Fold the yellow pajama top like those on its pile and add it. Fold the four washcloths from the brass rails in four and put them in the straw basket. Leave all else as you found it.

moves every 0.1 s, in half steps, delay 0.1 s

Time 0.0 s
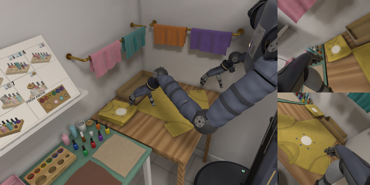C535 R604685511500600500405500532096t515488623i521606624m504606625r487607622l472604602e698626470 L493671460500600500595500468096t515512623i521394624m504394625r487393622l472396602e552634381

hold
E497490
E489465
E478432
E469405
E465394
E469403
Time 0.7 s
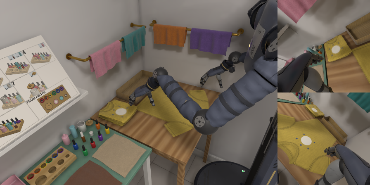C535 R604685511500600500405500532096t515488623i521606624m504606625r487607622l472604602e698626470 L493671460500600500595500468096t515512623i521394624m504394625r487393622l472396602e552634381

E478432
hold
hold
hold
hold
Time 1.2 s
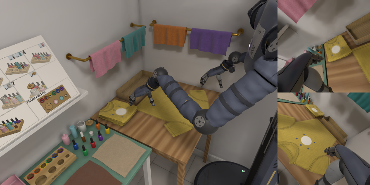C535 R604685511500600500405500532096t515488623i521606624m504606625r487607622l472604602e698626470 L493671460500600500595500468096t515512623i521394624m504394625r487393622l472396602e552634381

hold
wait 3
B500500502
B500500505
B500500507
B500500509
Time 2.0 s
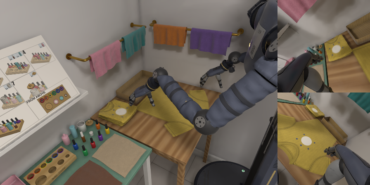C535 R603685511500600500405500531096t515488623i521606624m504606625r487607622l472604602e697626470 L493671460500600500595500469096t515512623i521394624m504394625r487393622l472396602e552634380

B500500511
B500500513
B500500514
B500500515
B500500515
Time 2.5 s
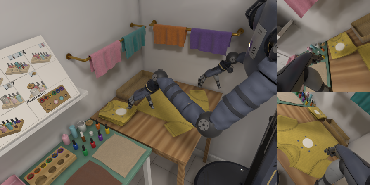C535 R599685510500600500404500527096t515488623i521606624m504606625r487607622l472604602e696626473 L492671453500600500596500473096t515512623i521394624m504394625r487393622l472396602e554634377

B500500516
B500500517
B500500518
B500500518
B500500518
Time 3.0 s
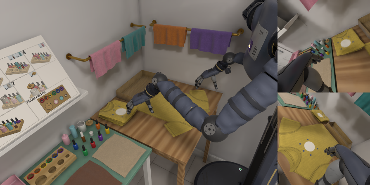C535 R594685507500600500402500521096t515488623i521606624m504606625r487607622l472604602e692626476 L490671444500600500598500479096t515512623i521394624m504394625r487393622l472396602e557634372

B500500517
B500500516
B500500515
B500500514
B500500513
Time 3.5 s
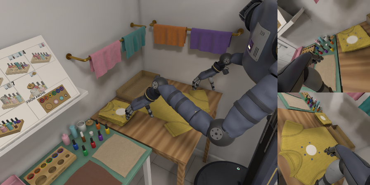C535 R590685504500600500401500515096t515488623i521606624m504606625r487607622l472604602e689626480 L489671435500600500599500485096t515512623i521394624m504394625r487393622l472396602e561634367

B500500511
B500500509
B500500507
B500500506
hold
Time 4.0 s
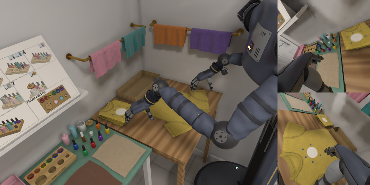C535 R586685502500600500401500511096t515488623i521606624m504606625r487607622l472604602e687626482 L489671429500600500599500489096t515512623i521394624m504394625r487393622l472396602e563634364

hold
hold
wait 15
B500500501
B501500507
B504500519
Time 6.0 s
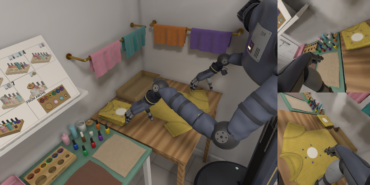C535 R586685502500600500401500511096t515488623i521606624m504606625r487607622l472604602e687626482 L489671429500600500599500489096t515512623i521394624m504394625r487393622l472396602e563634363

L499500498 B507500532
R496500498 L497502497 B509500544
L498502497 B510501555
B512501564
B514501570
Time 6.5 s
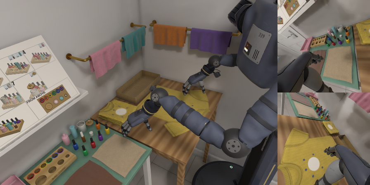C535 R570685494500600500400500495096t515488623i521606624m504606625r487607622l472604602e675626488 L486671406500600500600500505096t515512623i521394624m504394625r487393622l472396602e568635354

L501500497 B515501574
R499500498 B515501577
B515501578
B515501577
B515501574
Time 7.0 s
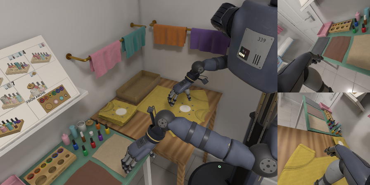C535 R546685472500600500405500468096t515488623i521606624m504606625r487607622l472604602e649626495 L489671365500600500595500532096t515512623i521394624m504394625r487393622l472396602e582635338

B513501568
B512501560
B510501550
B508501539
L500498502 B505500527
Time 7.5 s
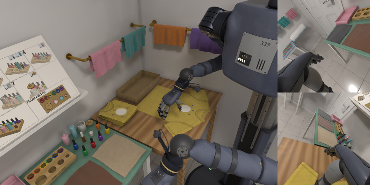C535 R531685450500600500415500448096t515488623i521606624m504606625r487607622l472604602e624626496 L500671332500600500585500552096t515512623i521394624m504394625r487393622l472396602e598635327

L500498504 B503500515
R502500504 L498498504
hold
hold
hold
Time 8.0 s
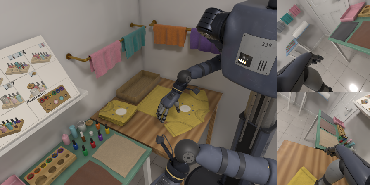C535 R529685446500600500417500444096t515488623i521606624m504606625r487607622l472604602e619626495 L502671328500600500583500556096t515512623i521394624m504394625r487393622l472396602e601634325

hold
R502496488500502500500t500504501i500496501m500496500r500496500l500497502e498502500
R503494474500506500500t500512501i500488501m500488500r500488500l500491505e496506496
R505490458500508500500t500511501i500487501m500488500r500488500e494512488
R507486446500510500500t500512500i500489500m500488500r500489500l501491504e494518480
R507484436500512500500t500512500i500489500m500488500r500488500l501490503e493524470
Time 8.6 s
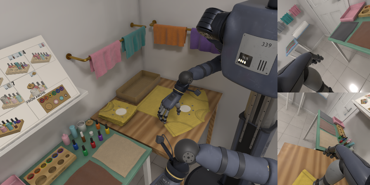C535 R530684443500600500415500447085t515497625i521596626m504598625r488598622l472598606e619627494 L502671328500600500583500556096t515512623i521394624m504394625r487393622l472396602e601634326

R508484430500514500500t500512500i500489500m500488500r500488500l500489502e493526462
R508482426500514500500t500511500i500489500m500488500r500488500l500489501e491528458
R510482428500512500500t500510500i500496500m500498500r500495500l500495500e487530458
R510484428500512500500t500501500i500498500m500498500r500498500e481530458
R508484428500514500500t500503499i500496499m500497499r500498500l500498500e477530459
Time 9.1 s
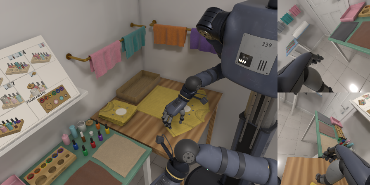C535 R532680425500600500410500457050t515514625i521579626m504579625r488579622l472581610e616634484 L502670328500600500583500556096t515512623i521394624m504394625r487393622l472396602e601634326

R508484428500514500500t501517497i500488498m500492499e471532457
R508484428500514500500t500504500i500498500m500499500r500499500l500499500e465532457
R508482428500514500500t500495501i500504501m500501501e461532455
R510482428500514500500e455530453
R510486434500512500500e451530457
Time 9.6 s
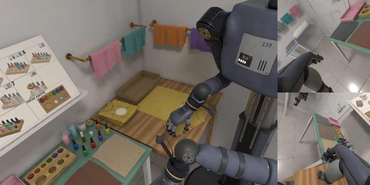C535 R534675406500600500405500469035t515524624i521573625m504576625r488577622l472579609e609642473 L502670328500600500583500556096t515512623i521394624m504394625r487393622l472396602e601634326

R507486442500510500500e449526463
R505490456500508498500e451520471
R503492468500506498500e460514479
R502496482e476510491
R502498494
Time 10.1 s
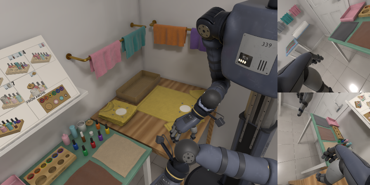C535 R536672390500600500402500479045t515517625i521577626m504577626r488577622l472579609e596648464 L502671328500600500583500556096t515512623i521394624m504394625r487393622l472396602e601634326

hold
hold
hold
B500500497
B500500491
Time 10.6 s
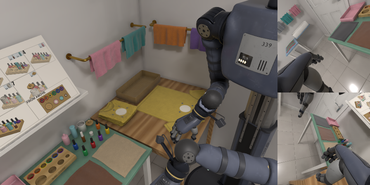C535 R537671389500600500402500479045t515517625i521577626m504577626r488577622l472579609e595649463 L502671328500600500583500556096t515512623i521394624m504394625r487393622l472396602e601634326

B500500484
B500500477
R498500502 L498500502 B500500471
B500500465
B500500459
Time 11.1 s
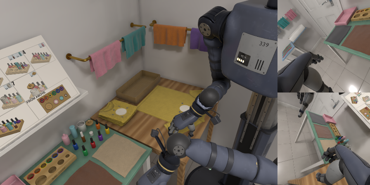C535 R535671395500600500401500486045t515517625i521577626m504577626r488577622l472579609e598649465 L496671335500600500586500550096t515512623i521394624m504394625r487393622l472396602e595634327

L500500502 B500500453
R500500502 B500500448
B500500443
B500500438
B500500434
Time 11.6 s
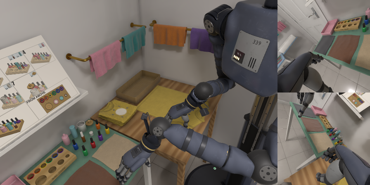C535 R532671410500600500400500503045t515517625i521577626m504577626r488577622l472579609e606649468 L483671359500600500594500534096t515512623i521394624m504394625r487393622l472396602e579634333

B500500430
L501498502 B500500426
B500500422
L499500503 B500500420
B500500417
